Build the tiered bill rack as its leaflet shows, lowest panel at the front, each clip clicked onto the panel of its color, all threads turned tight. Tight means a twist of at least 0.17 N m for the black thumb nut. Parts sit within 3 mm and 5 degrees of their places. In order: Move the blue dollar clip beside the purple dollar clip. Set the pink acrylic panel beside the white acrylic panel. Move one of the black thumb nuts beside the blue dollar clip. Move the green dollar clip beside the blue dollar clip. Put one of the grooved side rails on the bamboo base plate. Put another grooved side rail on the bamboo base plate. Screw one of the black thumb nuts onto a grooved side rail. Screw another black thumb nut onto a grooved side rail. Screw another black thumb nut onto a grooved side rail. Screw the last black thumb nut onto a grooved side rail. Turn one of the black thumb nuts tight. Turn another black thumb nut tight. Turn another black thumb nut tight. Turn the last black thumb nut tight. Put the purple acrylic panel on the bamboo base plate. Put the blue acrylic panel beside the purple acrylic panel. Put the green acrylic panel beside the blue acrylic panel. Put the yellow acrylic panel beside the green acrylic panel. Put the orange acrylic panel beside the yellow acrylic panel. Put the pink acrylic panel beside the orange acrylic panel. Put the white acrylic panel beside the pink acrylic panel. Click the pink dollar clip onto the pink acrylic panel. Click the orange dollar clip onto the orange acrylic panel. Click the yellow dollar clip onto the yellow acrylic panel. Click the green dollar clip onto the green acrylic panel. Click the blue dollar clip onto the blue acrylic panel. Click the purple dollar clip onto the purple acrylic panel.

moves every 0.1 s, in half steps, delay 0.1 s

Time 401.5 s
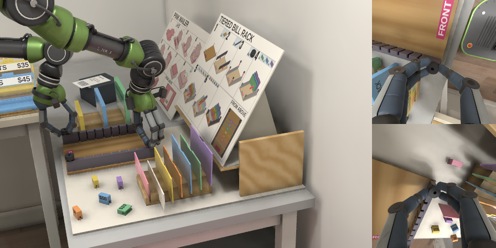C524 R468656576516597484569478431015t500483645i512514647m488515647e412549532 L403656602520598508409521463014t500516645i512485646m488485647e323579599

R498496498500544500500 L500498502500554498500i500515495m500514494
R500496498500574500500t500518492i500487494 L500498504500592498500
R502496500500596500500 L500498504500620500500t500480491i500516494m500515494
R502496500500608498500 L500498504500636500500t500478490i500517493m500517493
R502496502500612498500t500520490i500485493m500482492 L502498502500642500500t500475488i500519492m500519492
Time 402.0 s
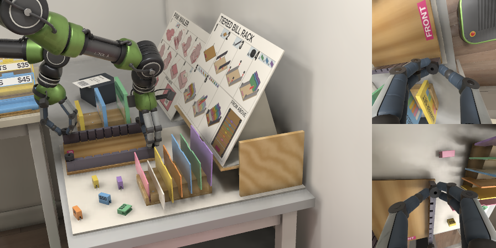C524 R469656576507597478532477408014t500484645i512514646m488515647e409553530 L403656602522597496404522516013t500516645i512485646m488485646e323579599

R500496500500614498500t500523489i500483492m500480491 L502498502500644500500t500474487i500520491m500520491
R500496500500614498500t500525488i500481491m500478491 L502498502502646498500
R500496500500610498500t500524488i500480491m500478490 L504498502502646498500
R500496500500600498500 L504498500500646498500
R500496500502576498500 L504496499500638498500
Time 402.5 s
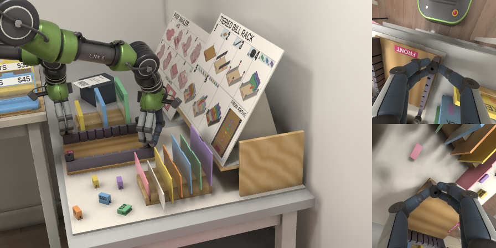C524 R469656575488597480452477416013t500485645i512514646m488515647e404558528 L404656603506597478470523592013t500515645i512485646m488485646e321579599

R498496500502544498500 L504496498500628498500
R496498500500518500500 L502498498502598498500t500477489i500518492m500517492
L502498500502556498500t500482492i500514494m500514494
Rt500522490i500482492m500480492
Rt500524488i500480490m500478490 Li500515494
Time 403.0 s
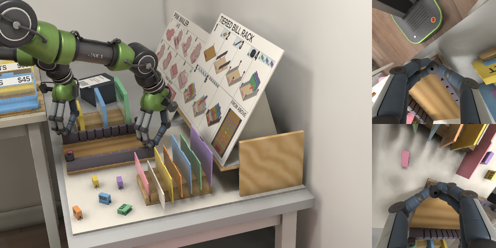C524 R469656576484597485431478431013t500485645i512514646m488515647e402559528 L404656603490597480541523588013t500515645i512485646m488485646e318579599

Lt500482493
Lt500481492i500516494m500515494
Rt500512495i500490496m500489496 Lt500490496i500508497m500508497
Rt500500501i500500501m500500501 Lt500500499i500501500m500501500
Rt500499500i500502500m500501500 Lt500502500i500499500m500499500
Rt500498500i500503500m500503500 L498498498t500503500i500498500m500497500
Rt500497499i500504499m500503499 Lt500503500i500496500m500496500
Rt500495499i500507499m500506499 Lt500505500i500494500m500494500
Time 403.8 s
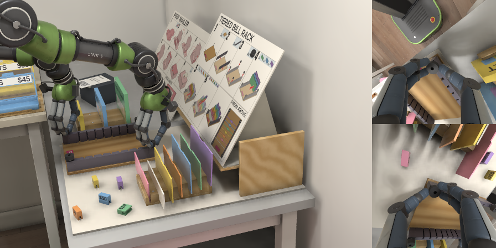C524 R469656576484597484431478431018t500482646i512516647m488517647e403558528 L404656603490597480541522588018t500518645i512483647m488483647e318579599

Rt500494500i500507500 Li500494500
Rt500497500i500505500 Li500496500
Ri500502500m500501500 Li500499500
hold
R498498498500484500500 L496498500500480500500
